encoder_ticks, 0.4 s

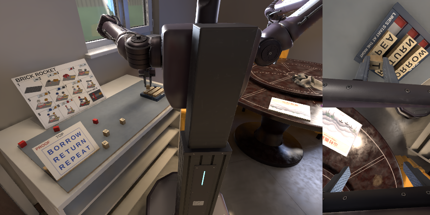R joints -4 130 -4 105 -69 36 112, 400 -467 279, 0 0 -100, 0 100 0, 110. L joints 106 36 -126 88 -64 14 -42, 533 232 85, -1 0 -100, -4 -100 0, 25. Torso joints 686. Base. Camera -552 161 582, 84 -2 -53, -3 -100 -1
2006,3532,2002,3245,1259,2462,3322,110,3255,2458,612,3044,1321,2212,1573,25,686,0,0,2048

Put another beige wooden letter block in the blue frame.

2009,3532,2001,3247,1258,2462,3322,110,3207,2299,610,2832,1324,2292,1209,0,686,0,0,2048
